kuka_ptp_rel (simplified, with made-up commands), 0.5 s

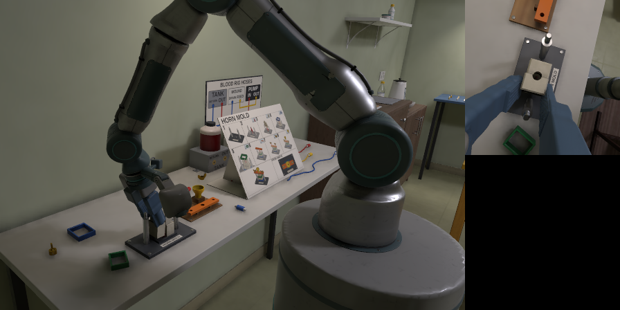R joints -38 43 111 -31 40 -38, 454 227 76, 8 -35 -93, -97 -22 -1, 31. Torso joints 251. Base. Camera -284 595 542, 73 -60 -33, -62 -78 5

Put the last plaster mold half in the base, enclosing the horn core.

PTP_REL {A1 0.03, A2 1.24, A3 -0.50, A4 -0.26, A5 -0.26, A6 -0.07}
GRIP(23.4)
